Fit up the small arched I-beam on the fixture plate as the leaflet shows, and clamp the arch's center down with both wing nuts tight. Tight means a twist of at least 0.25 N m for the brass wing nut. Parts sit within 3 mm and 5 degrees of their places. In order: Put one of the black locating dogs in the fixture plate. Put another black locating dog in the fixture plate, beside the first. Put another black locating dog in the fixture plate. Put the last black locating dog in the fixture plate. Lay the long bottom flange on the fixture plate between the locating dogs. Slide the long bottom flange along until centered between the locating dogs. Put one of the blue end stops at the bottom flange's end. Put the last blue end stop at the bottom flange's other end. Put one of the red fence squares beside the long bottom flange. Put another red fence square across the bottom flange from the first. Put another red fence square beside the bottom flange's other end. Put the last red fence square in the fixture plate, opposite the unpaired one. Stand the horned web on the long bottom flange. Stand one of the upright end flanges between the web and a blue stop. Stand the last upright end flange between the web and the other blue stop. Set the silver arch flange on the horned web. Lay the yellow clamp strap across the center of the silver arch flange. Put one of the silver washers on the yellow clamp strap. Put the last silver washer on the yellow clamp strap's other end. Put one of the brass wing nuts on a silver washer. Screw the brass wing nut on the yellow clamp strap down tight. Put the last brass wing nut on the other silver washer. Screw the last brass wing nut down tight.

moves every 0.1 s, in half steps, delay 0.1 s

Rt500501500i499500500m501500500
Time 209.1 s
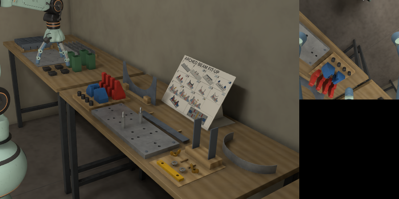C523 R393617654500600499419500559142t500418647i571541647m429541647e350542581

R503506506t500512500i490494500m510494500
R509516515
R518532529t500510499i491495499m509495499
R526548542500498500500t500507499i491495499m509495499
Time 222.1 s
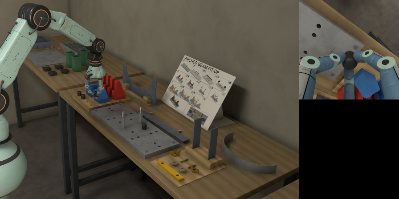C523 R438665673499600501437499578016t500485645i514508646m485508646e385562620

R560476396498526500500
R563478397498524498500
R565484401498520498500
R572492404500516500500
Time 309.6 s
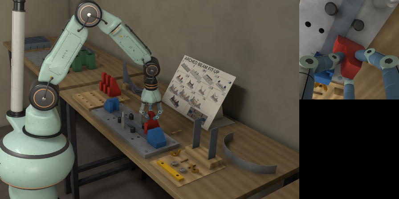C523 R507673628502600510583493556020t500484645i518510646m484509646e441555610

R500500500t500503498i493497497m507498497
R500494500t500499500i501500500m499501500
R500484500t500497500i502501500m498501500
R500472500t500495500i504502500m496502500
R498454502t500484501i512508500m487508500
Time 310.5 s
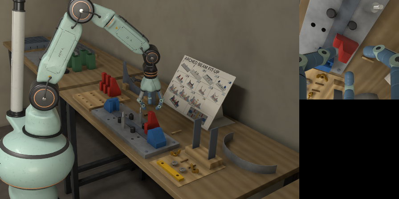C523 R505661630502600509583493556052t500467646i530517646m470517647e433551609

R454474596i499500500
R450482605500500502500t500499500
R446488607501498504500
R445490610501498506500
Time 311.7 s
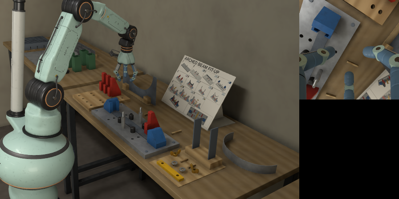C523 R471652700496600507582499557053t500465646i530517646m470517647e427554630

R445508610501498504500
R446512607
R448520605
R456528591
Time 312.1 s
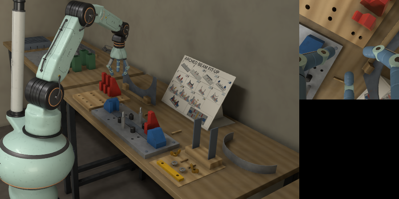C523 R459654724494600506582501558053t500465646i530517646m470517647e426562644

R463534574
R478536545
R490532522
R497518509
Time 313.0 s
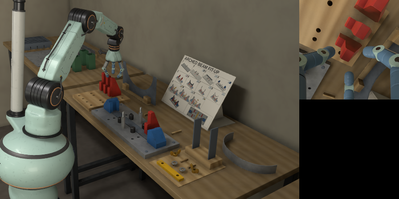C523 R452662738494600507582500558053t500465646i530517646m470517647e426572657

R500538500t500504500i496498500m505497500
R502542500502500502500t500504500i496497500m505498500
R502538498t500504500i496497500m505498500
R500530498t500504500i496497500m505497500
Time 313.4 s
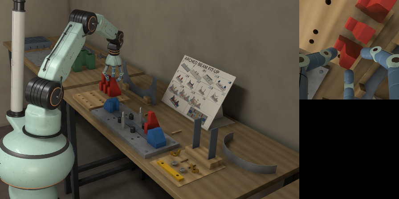C523 R452670738494600508582500558042t500470646i525515646m475514647e427574658

R498516500t500504500i496498500m504497500
Rt500504500i496498500m504497500
Rt500504500i496498500m505497500
Rt500504500i496498500m505497500
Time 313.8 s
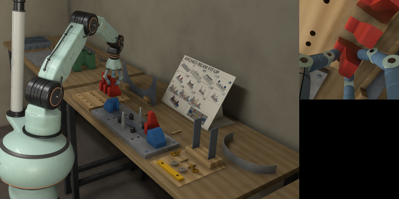C523 R452674738494599508582501558031t500475646i521512646m480511647e427575659

Rt500504500i499500500m501500499
Rt500504500i500500499m500500499
R500500500t500504500i500500499
R500498500t500503499i494497498m507497498
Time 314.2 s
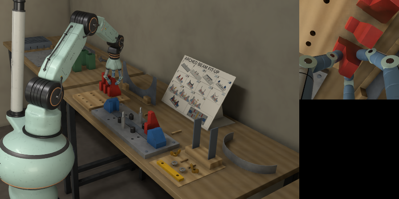C523 R452674738494599508582500558027t500480647i520511647m481511647e427575659

R500486502t500509495i484491493m516491492
R502472500t500516491i477487487m524487486
R502460498500502500500t500517491i475487486m525487485
R504454489500506498500t500515492m525489485
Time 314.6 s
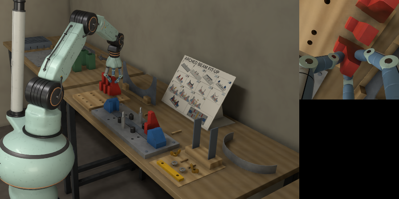C523 R452670738494599508582501558020t500484645i518509646m483508646e427574659

R511450472500518498500i476489486
R521448449502532500500
R529452426502546500500
R534454408500558500500
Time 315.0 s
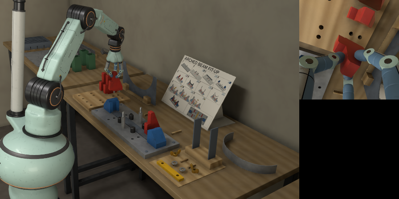C523 R455660730496599510591499542020t500484645i517509646m483508646e426567652

R534454398500564498500
R534458394500568498500
R529462393498570498500
R529464389498574498500
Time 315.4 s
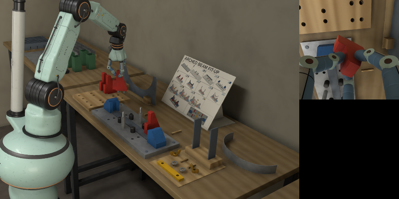C523 R463651708502599511600498494020t500484645i517509646m483508646e423555634

R525468390498574498500t500514493m526491485
R520470389498574498500
R518472387498576500500
R518474385498578498500i475489485
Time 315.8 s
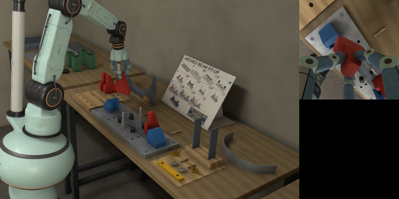C523 R468645683509599507581497442020t500484645i518509646m484508646e417547617

R516480385496580499500
R518484385496580501500
R524490384496580501500
R528498387494580499500
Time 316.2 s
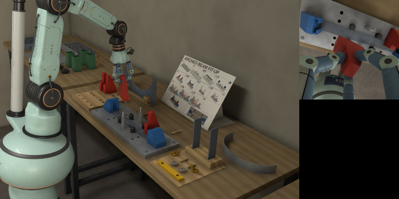C523 R471641658511599500534497406020t500484645i517509646m484508646e408543605

R537508390494578499500
R546516394496576501500t500513494i474490485m526491485
R554532403496572501500
R560546414494568501500
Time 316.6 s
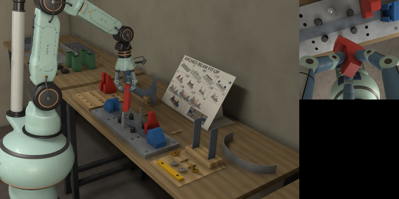C523 R480644634508599493476495403020t500484645i517509646m483508646e406542602

R557560431496566501500
R552568448496564501500
R536568465496556501500
R521560482498546498500m527491484
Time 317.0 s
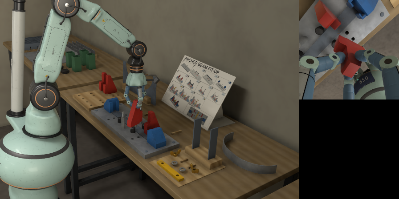C523 R490656621502599488438492422020t500485645i517510646m483508646e419545607

R509544492498534498500
R504528497498520500500
R502512500500510500500
hold
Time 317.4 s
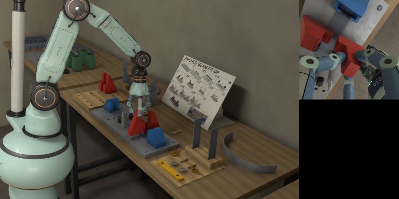C523 R493667618499599487419491442020t500485645i517510646m483509646e429549609

hold
R502504502502498500500
R507512505504498499500t500511494i474490484m528492483
R505518503
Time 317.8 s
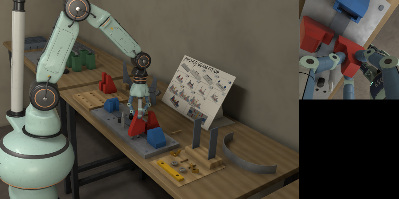C523 R493668619499599488419492442020t500485645i517510646m483509646e429549609

R502520502502500500500
R500520500m527492484
R498516500
R500508500
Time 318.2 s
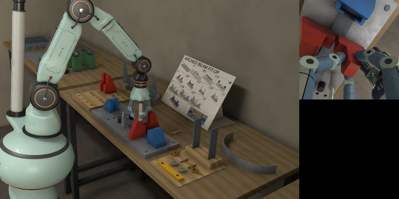C523 R494672619499599489419493442020t500485645i517510646m484509646e433551610

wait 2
Rt500505498i486495494m514495494
R500498500t500501500i499500500m501500500
R500488500t500498500i502501500m498501500
R498474500t500496500i503502500m497502500
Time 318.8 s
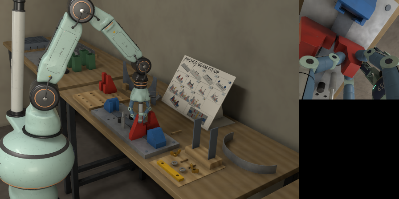C523 R494672619499599489419493442021t500484645i518510646m483509647e433551610

R498454502t500495499i503502499m497502499
R497442507500496500500t500497500
R492446524500482500500
R484458546500466500500t500497501m498501500
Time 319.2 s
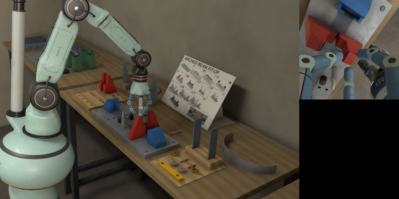C523 R493664620500599489419494441030t500479645i522512646m480511646e427548608

R476470569500450500500t500496501
R469480587500438500500i500501501m499501501
R463488600502430500500t500497501
R460492607502424500500
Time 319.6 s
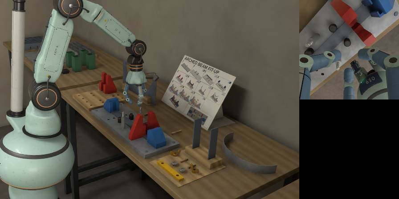C523 R488656634504599490445494417034t500476646i522513646m478512646e421546609

R459496609502420500500
R459500611504420499500
R459502611504422501500
R459502611504420501500
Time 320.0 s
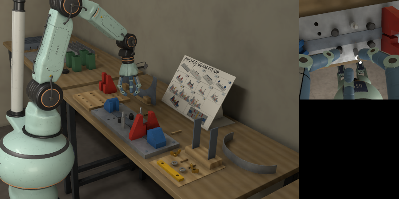C523 R480655657510599494500494400035t500474646i522513647m478512647e419546613

R461504609504420501500
R459504611502420502500
R461504609502422502500
R461502611503422504500
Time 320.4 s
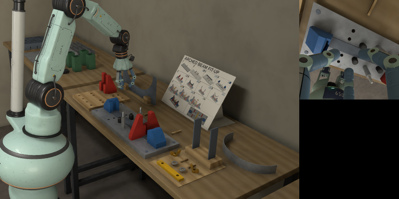C523 R471656681510600501556496418035t500474646i522513647m478512647e420549621

R461502611503422504500
R459500613504422501500
R459498613504424501500
R459496613502424502500
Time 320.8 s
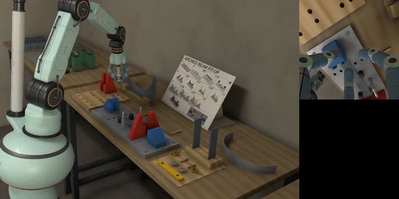C523 R463655706505600507593497463035t500474646i522513647m478512647e422554633

R459494609501428504500
R456496607503434504500
R456506604502442502500
R455518598502448502500
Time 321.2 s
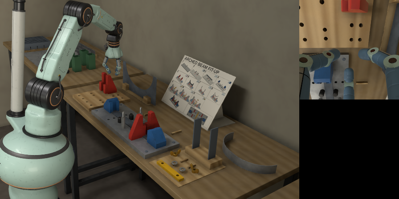C523 R454654730499600509599500516035t500474646i522513647m478512647e424564648

R461530578500456502500
R473536554500464500500
R483532531502470500500
R494522513502478502500
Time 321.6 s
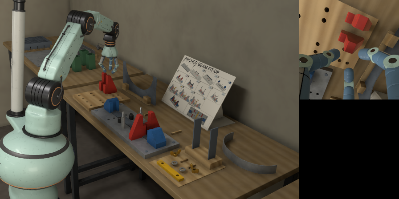C523 R445660747495600507587501549035t500474646i522513647m478512647e423576662

R498510502502488502500
hold
hold
R502510500
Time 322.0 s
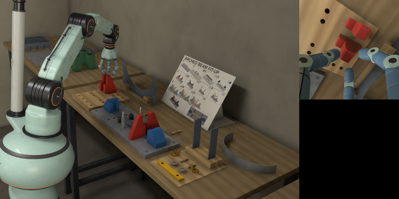C523 R444663749494600508581501558035t500474646i522513647m478512647e423578664

R502524500
R502536500
R502540500502502498500
R502536498
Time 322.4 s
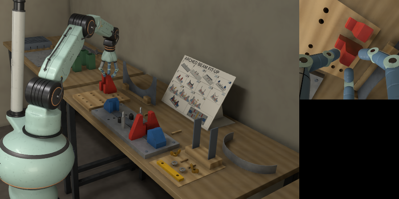C523 R445667749494600508582501558035t500474646i522513647m478512647e424580665

R500528498
R500516500
R500506500
hold
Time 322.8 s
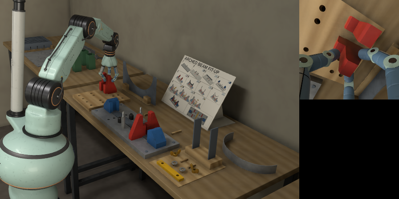C523 R445673748495600508582500557035t500474646i522513647m478512647e424581666

hold
Rt500504500i496497500m505497500
hold
Rt500504501i495497500m505497500
Rt500504500i499499499m505497499
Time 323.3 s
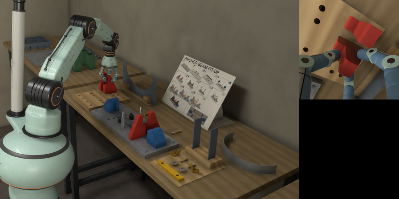C523 R445674748495600508582500557029t500477646i520512647m481511647e424581666

Rt500505500i500500499m501500499
Rt500501499i497499499m503499499
Rt500508497i488493495m511494495
Rt500514493i479488489m520489489
R500498500t500519490i474486485m526486484
R500484500t500513494i481491491m519491490
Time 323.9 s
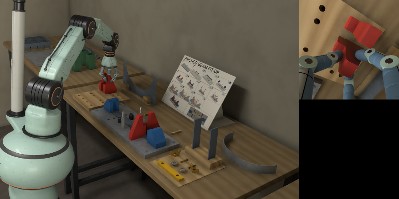C523 R445674748495600508582500557023t500481646i518510646m483509647e424581666

R500470500i482491491m518491490
R501458496t500514493i480490489m520490488
R506454487t500516492i477488487m523489486
R516450465t500517491i475487485m525488485
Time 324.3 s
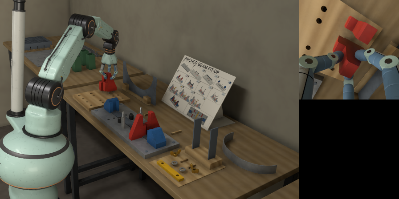C523 R445669748495600508582500557022t500482646i518510646m483508646e423579664

R525454438
R535456414i475488485
R542460397500500498500m525489485
R547462392
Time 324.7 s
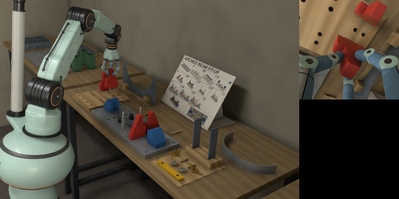C523 R450659736495599509582499557021t500483645i518509646m484508646e424568654

R551466389500500498500
R552470393
R554470393500500498500
R558478392
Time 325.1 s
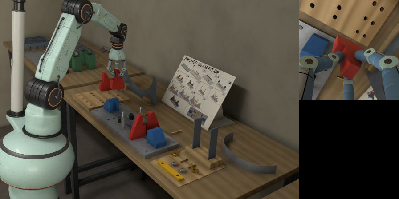C523 R460652712496599510582498557021t500483645i518510646m484508646e424556636

R557488390500500498500m526490485
R547512392501500496500
R534536398
R520556419501500496500
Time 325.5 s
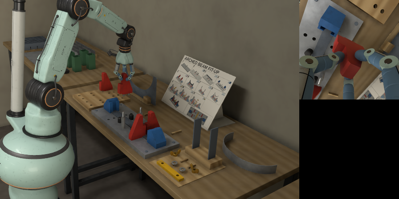C523 R472651689497599512582496557020t500483645i518510646m484508646e423550622

R510566445501500496500
R505556473t500515493i474489485
R502538489
R500518498
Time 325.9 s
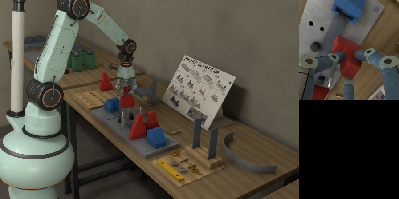C523 R475664676499599513582493557020t500483645i518510646m484508646e425550620

R498506498i474488484m527490484
hold
hold
R500504498497498496500
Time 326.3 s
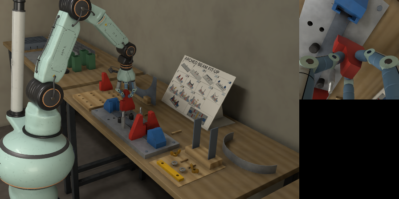C523 R475667676499599512582493557020t500484645i517510646m484508646e426551621

R497510494495498495500
R495518497
R498520498498500498500
R500522498t500514493i473489484m528491484
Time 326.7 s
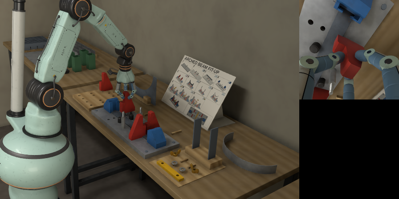C523 R474669675502599510581493558020t500484645i517510646m484508646e426551622

R500520500
R500510500
hold
R500500500
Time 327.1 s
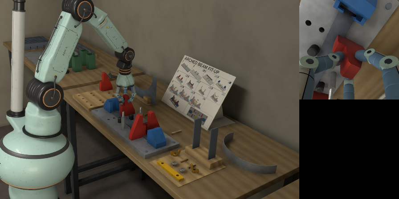C523 R474673675502600509581493558020t500484645i517510646m484509646e428552624

hold
R500502500t500510495i480492489m520492489
R500500500t500503498i493497497m508498497
R500494500t500499500i501500500m499501500
R500484500t500497500i502501500m497502500
R500472500t500495500i504502500m496502500
R500454502t500484500i512508499m487508499
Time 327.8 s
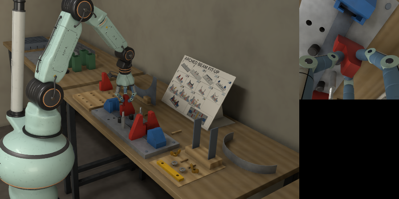C523 R474672675502600509581493558025t500482646i520511647m481510647e427552623

R497438507t500485501i511507500m489507500
R489436526t500490501i507505500
R478448549i502501500m497502500
R469460577498500500500
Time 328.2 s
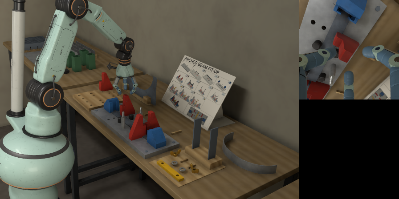C523 R473660677502600509581493558052t500467646i530517646m471516647e422549619

R461468597
R454478608498500502500
R451484611498500502500
R451490611498500502500
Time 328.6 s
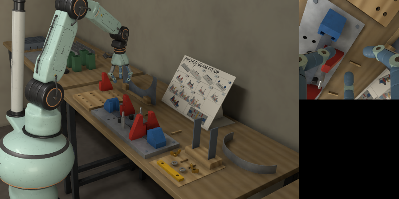C523 R465653696502600507581494558053t500466647i530517646m470517646e422551627

R453494608498500500500
R451498611494500501500
R449502611492500503500
R449504611494500503500
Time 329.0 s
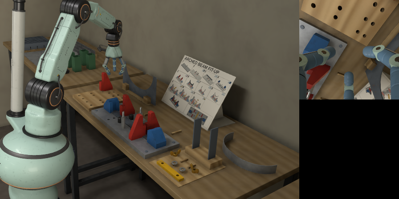C523 R455651720502600504581497558053t500466647i530517646m470517646e422559643

R449504611
R451508609498502500500
R454518604
R463534586500500500500
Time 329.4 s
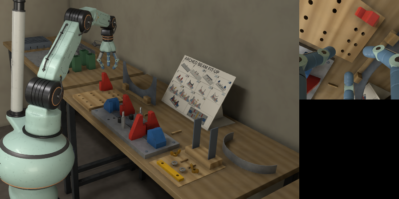C523 R444652744500600499582500557053t500466647i530517646m470517646e420575662

R471544564
R484542537
R495534517
R499518506
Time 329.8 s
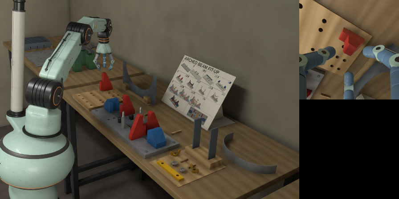C523 R437660759501600498582500557053t500466647i530517646m470517646e418592675

hold
hold
hold
R502512500t500505500i496498500m504498500
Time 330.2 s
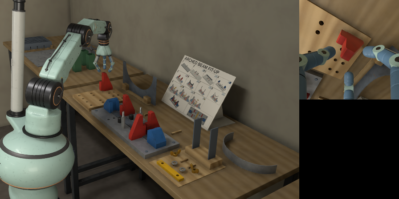C523 R437662759501600499582500557053t500466647i530517646m470517646e418593676

R502526498
R502538498t500505500i496498500m504498500
R500542500t500505500i496498500m504498500
R500538500t500505500i496498500m504498500
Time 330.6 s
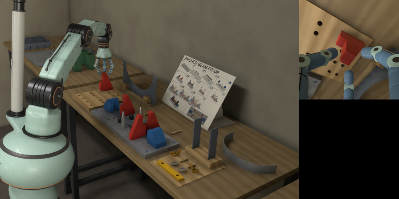C523 R437667759500600499582500557044t500471646i527515646m473515646e418593676

R502530500t500505500i496498500m504498500
R502516498t500505500i496498500m504498500
Rt500505500i496498500m504498500
Rt500505500i496498500m504498500
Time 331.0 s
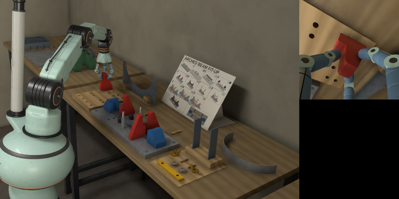C523 R437674759500600499582500557034t500477646i522513646m478513646e418595676

Rt500505500i496497500m504498500
Rt500499500i501500500m504498500
Rt500499500i501500500m504498500
R500498500m504497500
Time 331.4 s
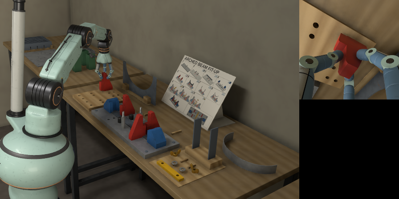C523 R437674759501600499582500557027t500480647i521512647m482510647e418595676

R500488502t500508497i490495496m507496496
R500474500500498500500t500514494i483491492m513492492
R500464500500492500500t500514494i483491492m514493492
R501458496500484500500t500511495i482491491m517493491
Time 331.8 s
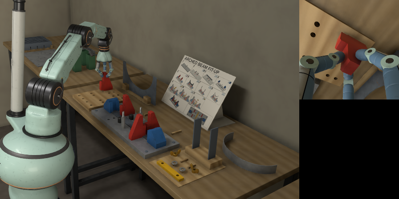C523 R437670759500600499581500559020t500485645i519510646m484507646e418594676

R505458483502466500500t500511494i480490489m519492489
R512456467502446500500t500513493i477489487m521491487
R519452448502432498500t500515492i475488485m524490485
R524454431502426498500t500514493
